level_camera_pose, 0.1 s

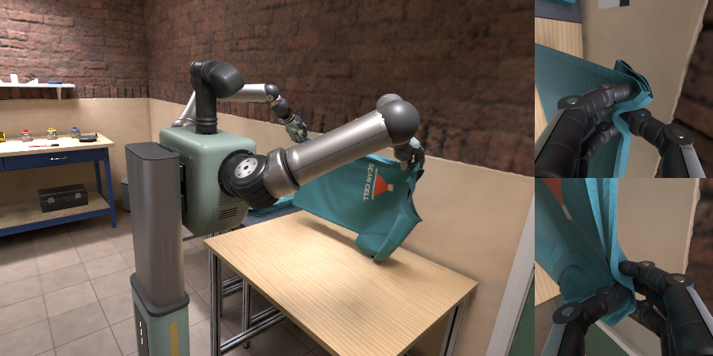R 543 288 1146, 58 68 45, 54 -73 42, 0, tips 0 -4 141, 23 4 144, 0 14 148, -23 4 143. L 194 285 1594, 57 68 46, 53 -73 43, 0, tips 0 3 141, 23 0 143, 0 -14 148, -23 -3 144. Base. Camera 737, 1 30 95, 100 -4 0
R636572536558568545554427542000t500500500i500500500m500500500r500500500 L548571649557568546553427543000t500500500i500500500m500500500r500500500 B500500500

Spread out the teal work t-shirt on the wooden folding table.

R631578532555572543557430544000t500519488i500492496m500481492r500493497 L543576645554572543556431545000t500482489i500505497m500522491r500509496
